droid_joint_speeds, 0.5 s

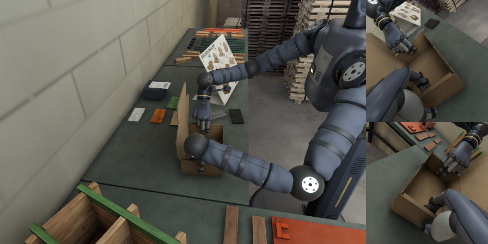R joints 52 14 -58 78 74 -71 -45, 526 37 863, 2 1 -100, -3 100 1, 5, tips 15 36 123, 23 56 123, 6 56 122, -10 44 54, -22 42 51. L joints 33 38 -21 83 82 -91 -72, 518 262 866, 3 -3 -100, -3 100 -3, 36, tips 15 -21 125, 23 -72 125, 6 -72 125, -10 -39 66, -21 -39 59. Torso joints 710. Base. Camera 454 913 1528, 16 -80 -58, -99 -17 -4

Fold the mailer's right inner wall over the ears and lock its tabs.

[0.09, -0.10, -0.12, -0.09, -0.15, -0.11, 0.12, 1.00, 0.000, -0.002, 0.001, 0.000, 0.000, 0.000, 0.001, 0.002, 0.001, 0.000, 0.000, 0.000, 0.000, 0.000, 0.000, 0.00, 0.00, 0.00, 0.00, 0.00, 0.00, 0.00, 0.63, 0.000, 0.000, 0.000, 0.000, 0.000, 0.000, 0.000, 0.000, 0.000, 0.002, -0.001, -0.001, 0.000, 0.000, 0.000, -0.001, 0.000, 0.000, 0.000]
